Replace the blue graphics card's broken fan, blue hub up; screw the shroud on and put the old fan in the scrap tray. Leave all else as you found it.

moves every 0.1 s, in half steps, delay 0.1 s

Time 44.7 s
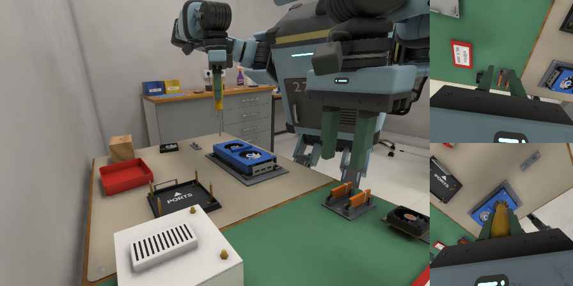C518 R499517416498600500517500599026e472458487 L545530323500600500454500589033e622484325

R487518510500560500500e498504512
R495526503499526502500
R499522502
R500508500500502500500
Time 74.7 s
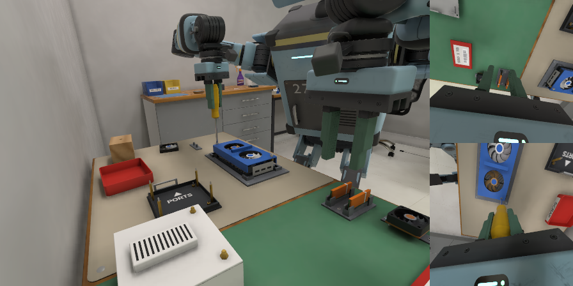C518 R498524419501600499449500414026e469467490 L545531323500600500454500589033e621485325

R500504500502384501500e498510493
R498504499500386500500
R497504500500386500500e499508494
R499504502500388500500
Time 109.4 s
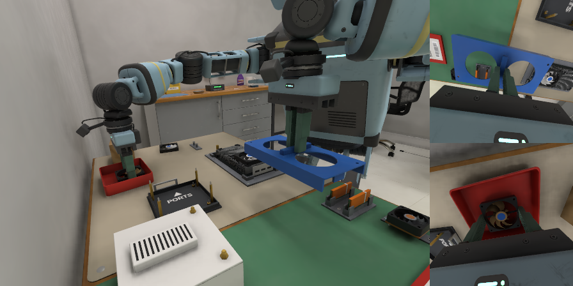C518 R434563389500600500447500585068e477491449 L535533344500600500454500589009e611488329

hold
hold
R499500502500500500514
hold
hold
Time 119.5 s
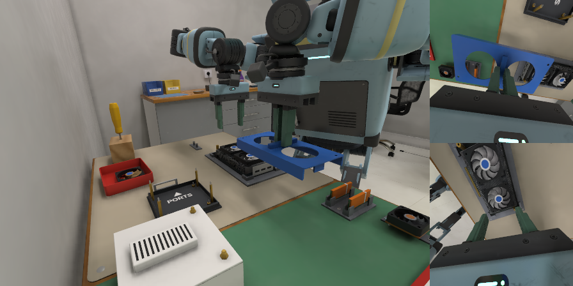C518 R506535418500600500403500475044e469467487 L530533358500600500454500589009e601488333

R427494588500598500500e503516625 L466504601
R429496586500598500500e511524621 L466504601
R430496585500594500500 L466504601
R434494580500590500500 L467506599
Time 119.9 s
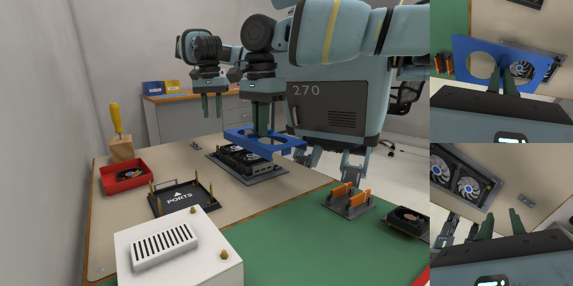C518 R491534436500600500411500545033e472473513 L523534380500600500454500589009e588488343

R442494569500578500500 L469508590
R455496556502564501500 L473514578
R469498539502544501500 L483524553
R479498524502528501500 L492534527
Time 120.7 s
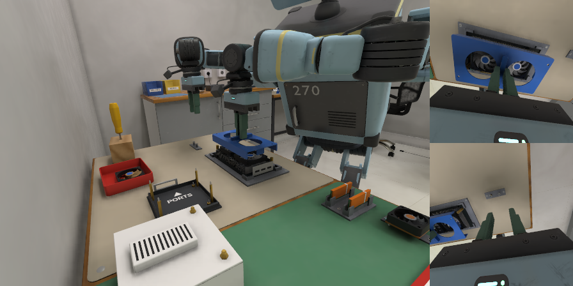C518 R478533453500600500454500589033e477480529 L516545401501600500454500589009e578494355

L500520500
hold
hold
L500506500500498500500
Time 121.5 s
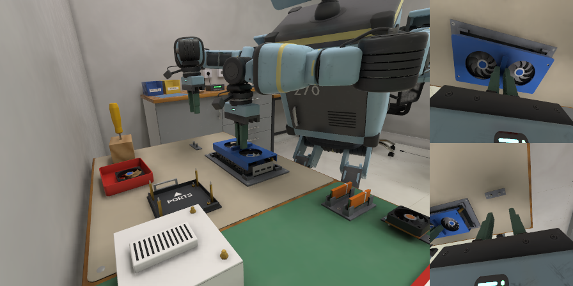C518 R478533453500600500454500589033e477480529 L516552401500600500453500588009e578497355

L500510500
hold
L500502500
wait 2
L500502500500500500519
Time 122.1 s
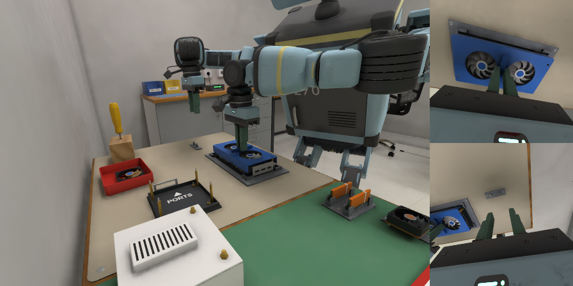C518 R478533453500600500454500589033e477480529 L516553401500600500453500588009e578497355

hold
hold
hold
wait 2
R498510486500500500486 L500482500
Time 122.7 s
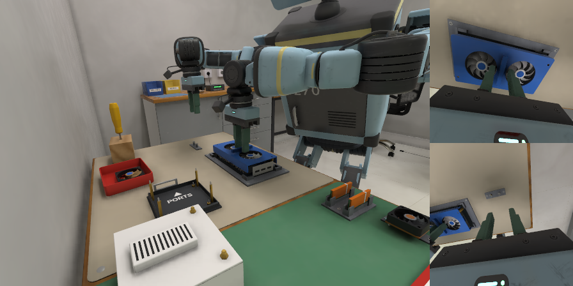C518 R478533453500600500454500589033e477480529 L516553401500600500453500588028e578498355

R497520472 L500460500
R496534461 L502432491
R496546456e482486455 L509418479498500499540
R498556468 L521432445500500500540
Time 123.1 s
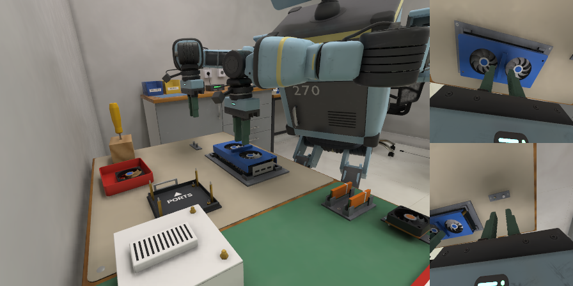C518 R478538446500600500454500589019e473478521 L516543400500600500453500588029e578491353

R498560483 L533458411500500500540
R499564494 L542482390500500500540
R500562497 L542492386500500500540
R498552499 L544498387500500500532
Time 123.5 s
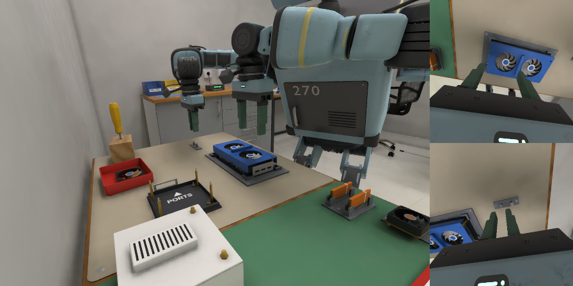C518 R478551443500600501454500589019e472480517 L524534381500600500453500588085e592488340

R500536500 L543498388
R500518500 L544496387
R500506500 L542496386
L541496387
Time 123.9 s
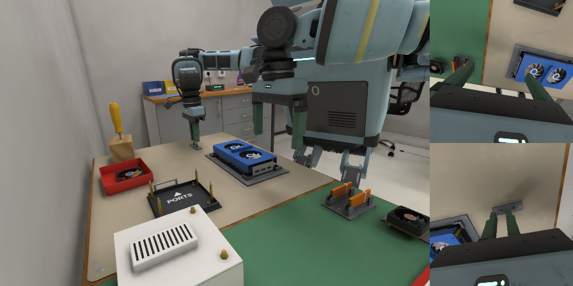C518 R477558443500600500454500589019e471482516 L533534356500600500453500589110e607489330

L543496388
L541496394
L535498405
L525498430
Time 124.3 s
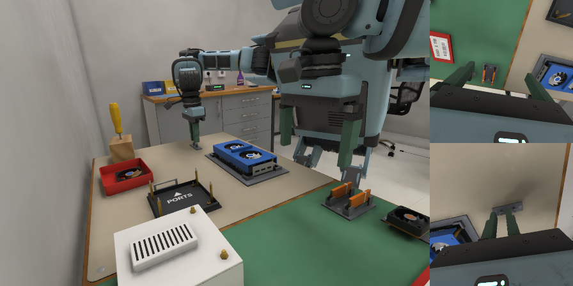C518 R477558443500600500454500589019e471482516 L541533336500600500453500588110e617489326

L516498454
L507500478
hold
hold
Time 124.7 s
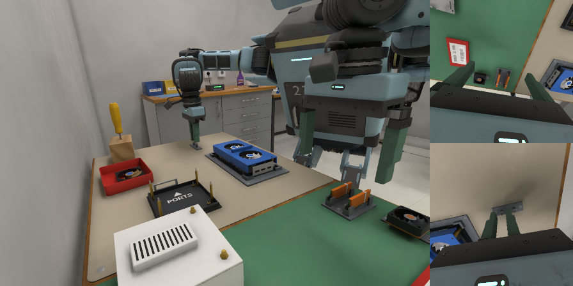C518 R477558443500600500454500589019e471482516 L545533325500600500454500589110e622488325

hold
hold
R500508500
R500516500
R500518500
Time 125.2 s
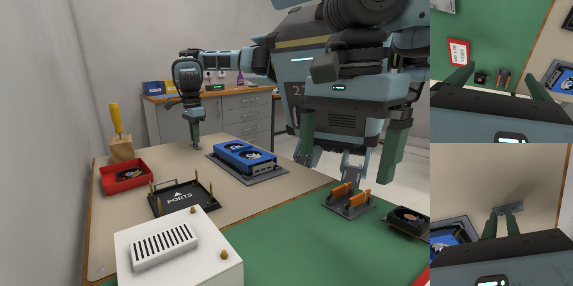C518 R478559443500600500454500589019e471482516 L545533325500600500453500588110e622488325

R500516500e497498498
R500510500e500496497
R500504500499500502500
hold
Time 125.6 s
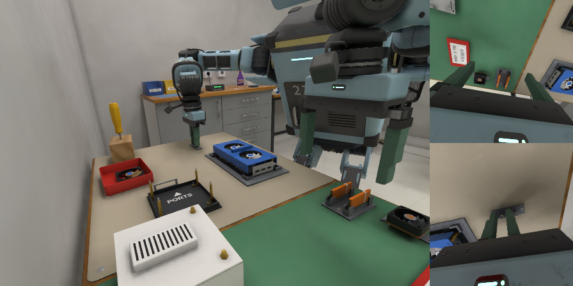C518 R478561443500600500454500589019e471482515 L545533325500600500453500588110e622488325

hold
hold
R500500500500498500481
hold
hold
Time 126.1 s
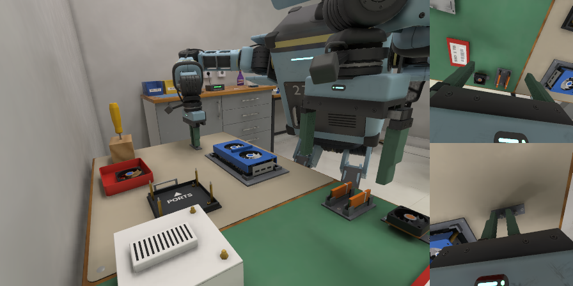C518 R478562443500600500453500588010e471482515 L545533325500600500453500588110e622488325

hold
hold
hold
R500484500
R501464498
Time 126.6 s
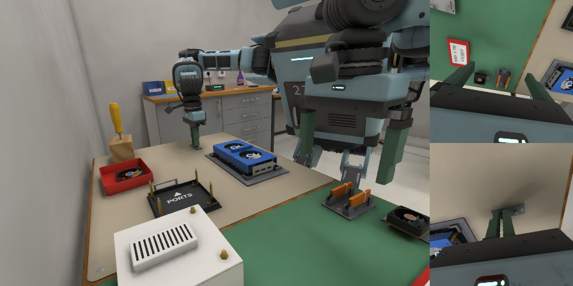C518 R478560443500600500453500588007e471482516 L545533325500600500453500588110e622488325

R505438497
R516426487
R544444458e490466454
R570470428e481460411
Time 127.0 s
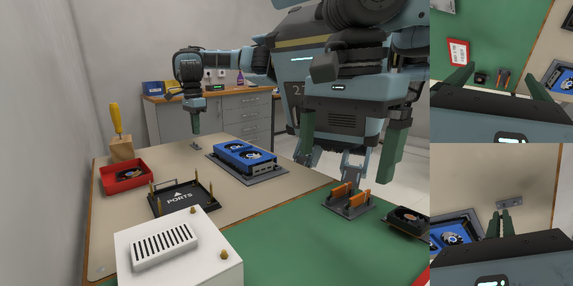C518 R482548439500600499453500588007e471478513 L545533325500600500453500588110e622488325

R587490413e482462384
R590498413
R591500411
R589500410
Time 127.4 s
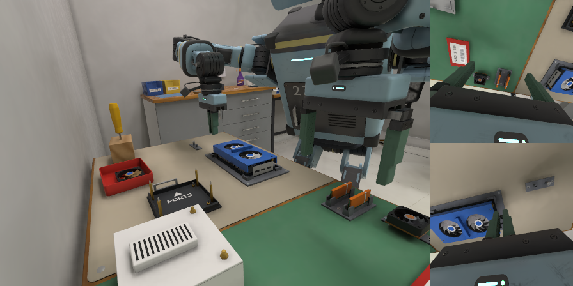C518 R500546421499600500453499588007e469471487 L545533325500600500453500588110e622488325

R591500409e522488367
R591502411e532484372
R590500413
R590500413
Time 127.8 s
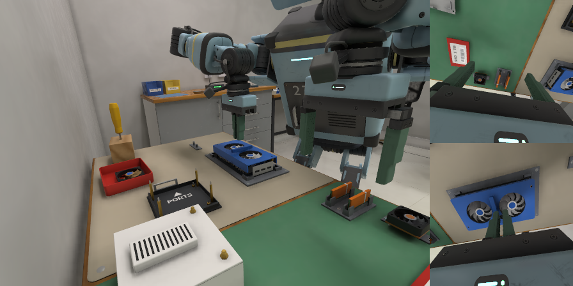C518 R517546404499600500453499588007e473469466 L545533325500600500453500588110e622488325

R585502419
R573506430e551506413
R543520455e536506445
R518530481498500499500e514514476 Le503494500
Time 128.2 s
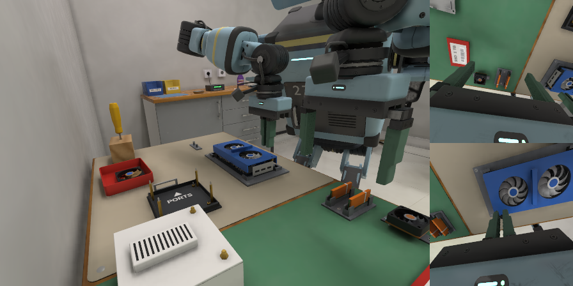C518 R534548387499600500453500588007e485470441 L545533325500600500453500588110e622488325

R501524498
hold
L502502501
hold
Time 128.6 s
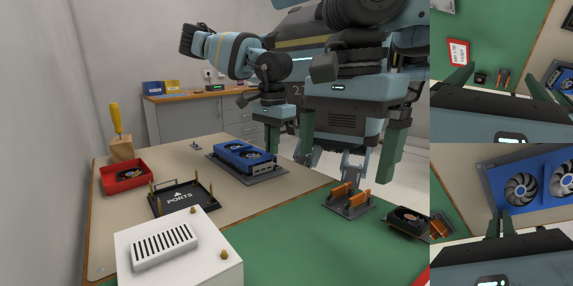C518 R534551386500600500453500588007e485472440 L545533325500600500453500588110e622487325

R498500499
R497504498
R497510498
R498512499
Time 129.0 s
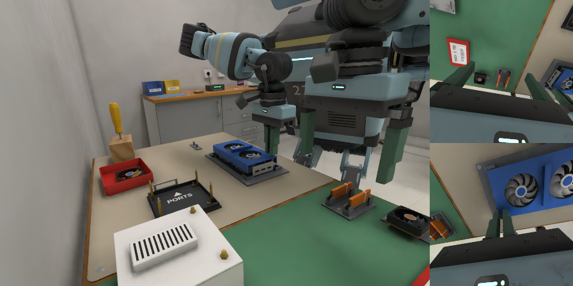C518 R533552386500600500453500588007e485472440 L545533325500600500453500588110e622487325

R498510499
R500508500
R500506500
hold
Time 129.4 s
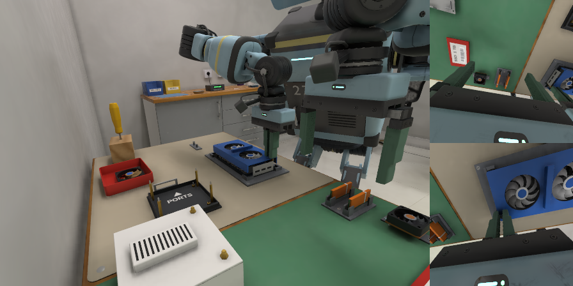C518 R533554386500600500453500588007e485474439 L545533325500600500453500588110e622487325

R500500500
hold
hold
R500500500500500500511
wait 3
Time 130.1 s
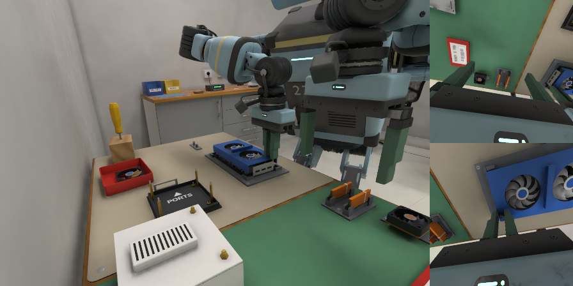C518 R533554386500600500453500588018e485474439 L545533325500600500453500588110e622487325

hold
hold
R500484500
R496466505
R477460525
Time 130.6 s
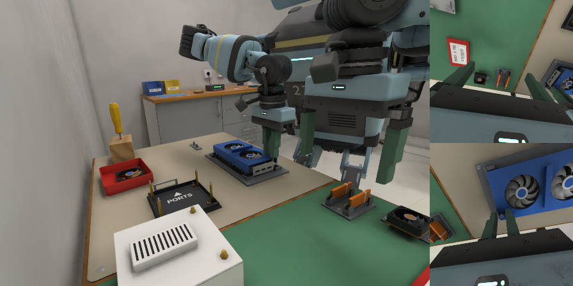C518 R533550386500600500453500588018e485472441 L545533325500600500453500588110e622487325

R453468549 L500500500
R431482570e454482586
R420494582
R417500585
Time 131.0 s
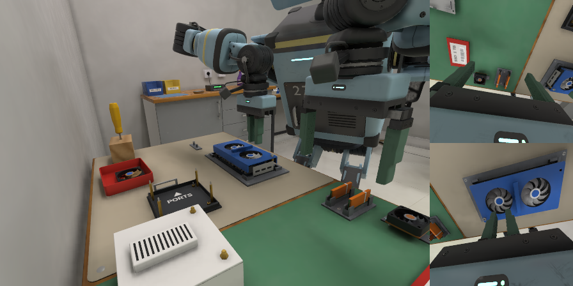C518 R520546400500600499453500588018e475469458 L545533325500600500453500588110e622488325

R417500585
R417502588e471508620
R417500588e483506622
R417500588e491512623
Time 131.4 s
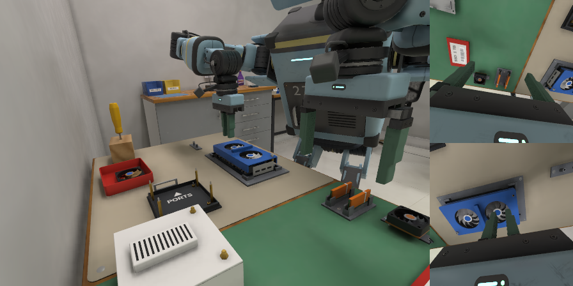C518 R503546419500600499453501588018e469470484 L545532325500600500453500588110e622487325

R417500588e500520625
R416500586
R419500586
R421502583
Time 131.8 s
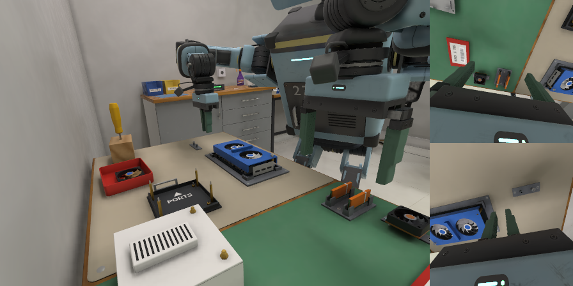C518 R485546437500600499453501588018e470476511 L545533325500600500453500588110e622488325

R427508575
R449530554
R472550529
R488552508e502508501
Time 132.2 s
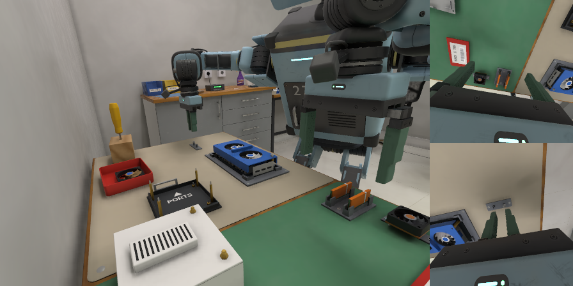C518 R474552449500600500453500588018e475483525 L545533325500600500453500588110e622488325

R496542502e498502493
R500524500
hold
hold
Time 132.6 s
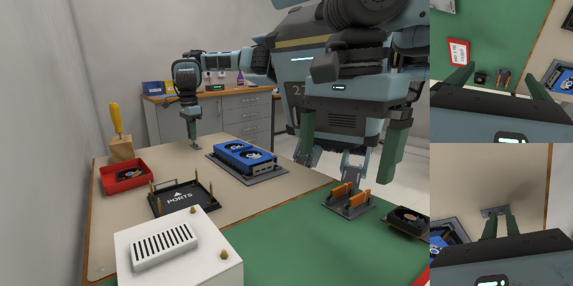C518 R474558450500600500453500588018e474483524 L545533325500600500453500588110e622487325

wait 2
R500508500
R500516500
R501518498
R501516498
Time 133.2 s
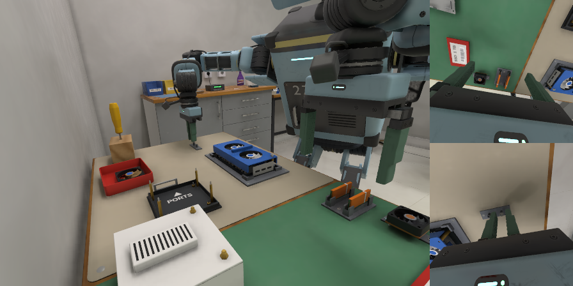C518 R474559450500600500453500588018e474484523 L545533325500600500453500588110e622487325

R500510500
hold
hold
R500500500500500500481
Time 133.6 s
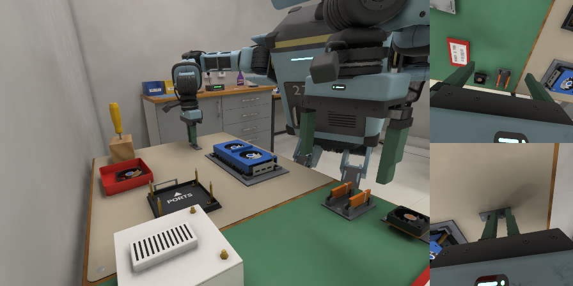C518 R474561450500600500453500588018e474484523 L545533325500600500453500588110e622487325

hold
hold
hold
hold
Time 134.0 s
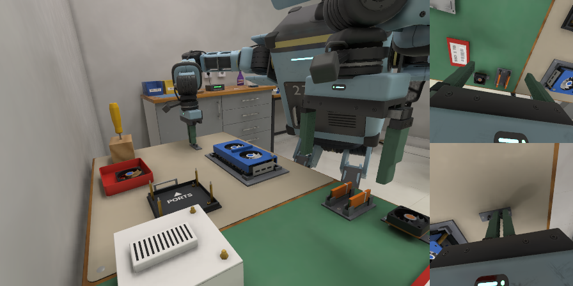C518 R474561450500600500453500588007e474484523 L545533325500600500453500588110e622487325

hold
R500486500
R501468498
R504446495
R512434484
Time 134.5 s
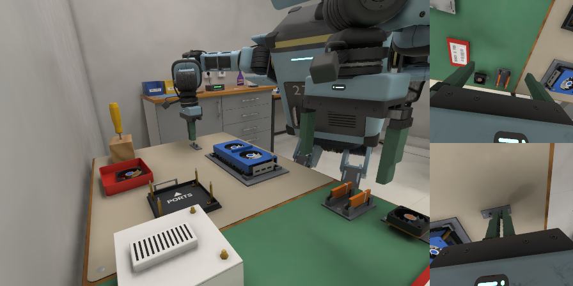C518 R474555449500600500453500588007e474483524 L545533325500600500453500588110e622487325

R535450453e485470455
R555476421e473458409
R566492404
R567498403
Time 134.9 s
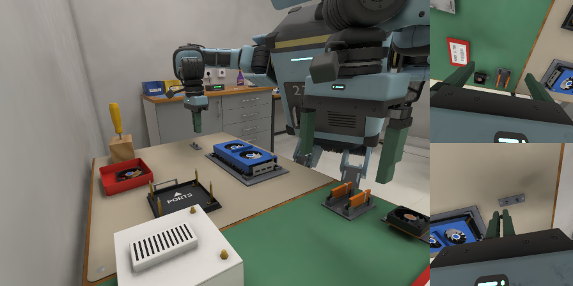C518 R484548435499600500453499588007e470476508 L545533325500600500453500588110e622487325

R564502413498502499500
R555502424e496482405
R537510447
R518518474
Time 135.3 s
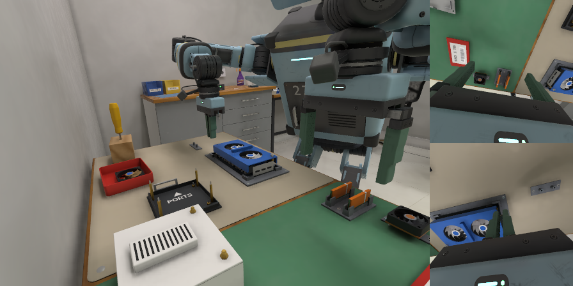C518 R495549419500600500454500589007e468472487 L545533325500600500453500588110e622488325

R506516492
hold
hold
hold
R502504501
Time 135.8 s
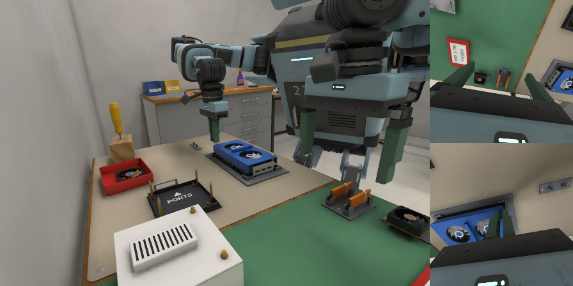C518 R496551418500600500454500589007e468473485 L545533325500600500453500588110e622488325

R504510501
R504512501
R502510501
R502508501
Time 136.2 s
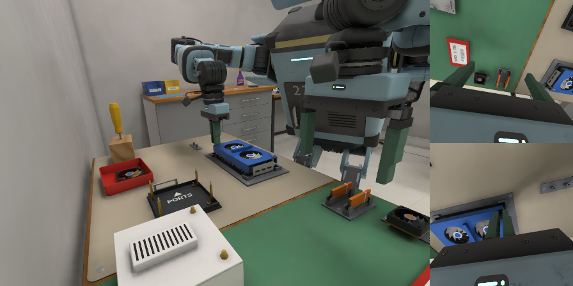C518 R497553418500600500454500589007e468474485 L545533325500600500453500588110e622488325

R500506500
R500504500
hold
hold
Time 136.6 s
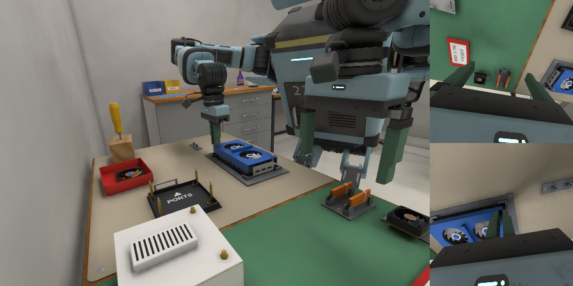C518 R497554418500600500454500589007e468475485 L545533325500600500453500588110e622488325

R500500500500500500511
hold
hold
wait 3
R500482500
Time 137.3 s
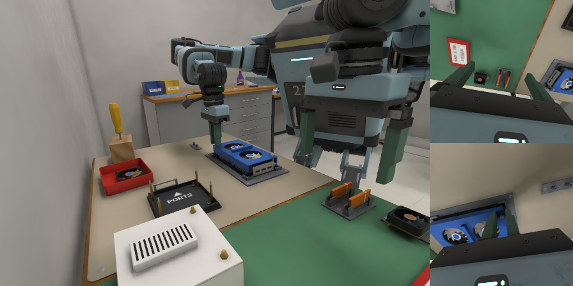C518 R497554418500600500454500589018e468475485 L545533325500600500453500588110e622488325

R500460500
R502432501
R502408501e509458515
R499390502e513448516
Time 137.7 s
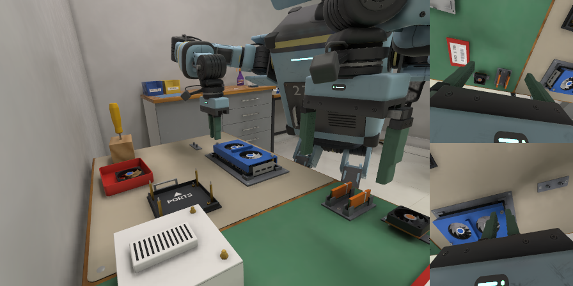C518 R497543418500600500454500589018e469469488 L545533325500600500453500588110e622487325

R493384502500498500531e513452518
R475388506501496498500e513460523
R451400507501492498500
R422426512500488500500
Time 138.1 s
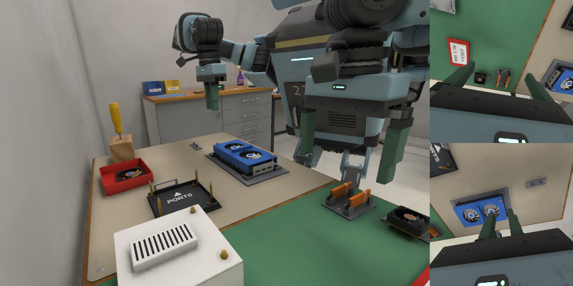C518 R493519419500600500452500588041e471460493 L545533325500600500453500588110e622487325

R399452514500486500500
R385476516502484501500
R382494516502482501500e498512516
R381500515500482500500e498510509
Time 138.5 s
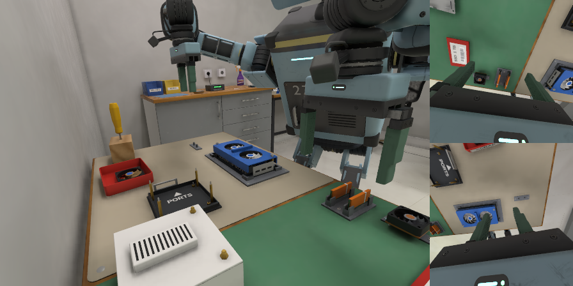C518 R471510422500600500443500582049e471463498 L545533325500600500453500588110e622487325

R381500515499482502500e497510500
R381502515499482502500e496510492
R381502515500482503500
R381502515500482503500
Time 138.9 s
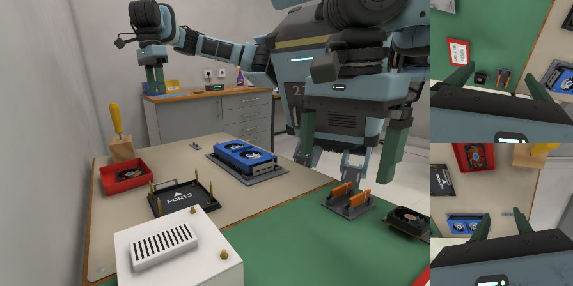C518 R446510426501600500433501574049e470465497 L545533325500600500453500588110e622487325

R382502516500482503500
R389502514500484503500
R403502510499486502500
R428502507500490503500
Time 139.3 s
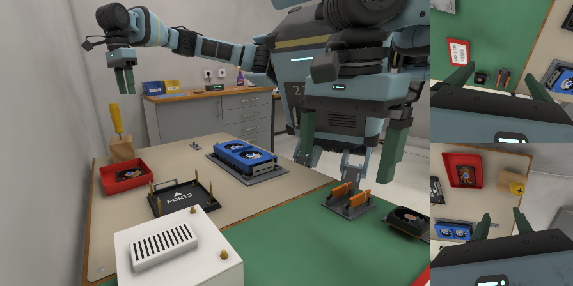C518 R424510429500600500425500566049e470466490 L545533325500600500453500588110e622488325

R453502504500494503500
R476500501500496503500
hold
hold
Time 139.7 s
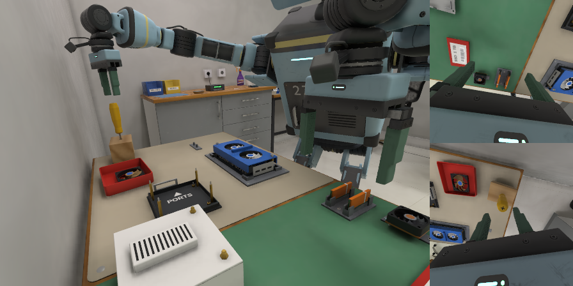C518 R413510431500600500421500562049e470467481 L545533325500600500453500588110e622488325

hold
R498516499e499500502
R498534499e496508505
R500556500e493520512
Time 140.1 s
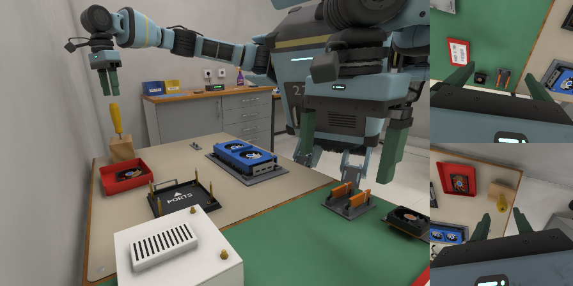C518 R413512431499600500421499561049e470468481 L545533325500600500453500588110e622487325

R499572502e492528514
R499576502
R500574500
R500558500
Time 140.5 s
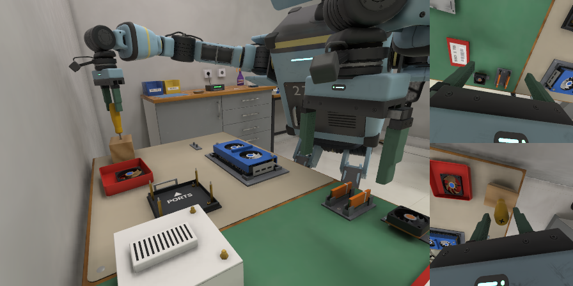C518 R413527431500600500421499561049e468474484 L545533325500600500453500588110e622488325

R500540500
R498518499
R500506500
hold
